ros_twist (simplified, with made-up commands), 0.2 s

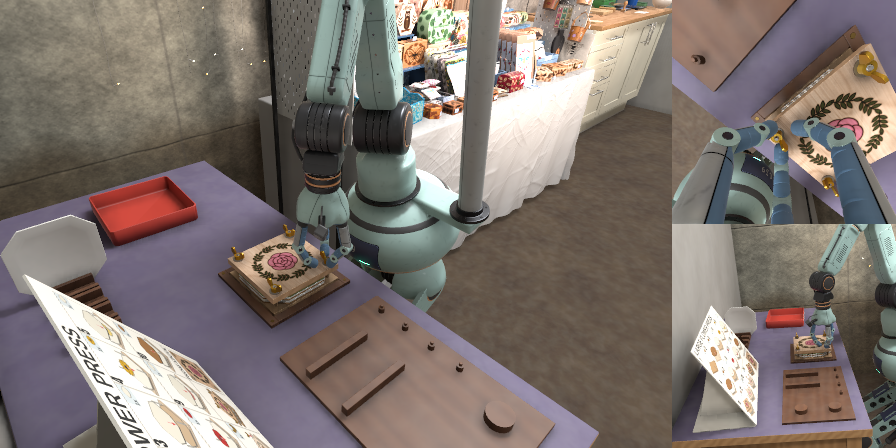R 274 153 65, 1 0 -100, 31 -95 0, 22, tips 0 -17 147, 15 9 146, -21 8 148. Base. Camera 689 650 560, -56 -62 -54, -75 66 1

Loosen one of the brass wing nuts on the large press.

twist: {linear: {x: -0.001, y: 0.004, z: 0.001}, angular: {x: 0.00, y: 0.00, z: 0.35}}
gripper: {position: 0.008}
thumb: {thumb_x: 0.000, thumb_y: 0.000, thumb_z: 0.000}
index: {index_x: 0.000, index_y: 0.000, index_z: 0.000}
middle: {middle_x: 0.005, middle_y: 0.000, middle_z: -0.001}
cmd_vel: {linear: {x: 0.000, y: 0.000}, angular: {z: 0.00}}
